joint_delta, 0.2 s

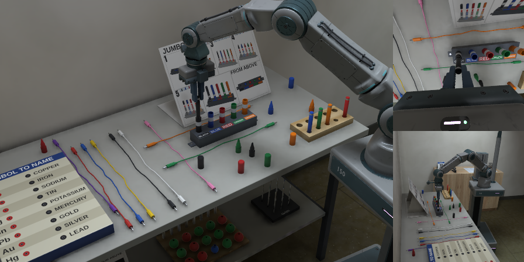R joints 51 50 -12 69 11 63 20, 405 -535 178, 0 1 -100, -99 -12 0, 13. Torso joints 548. Base. Camera 1008 775 1055, -34 -74 -58, -90 43 -2

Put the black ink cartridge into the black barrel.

R501525503512505463497487 B500500500
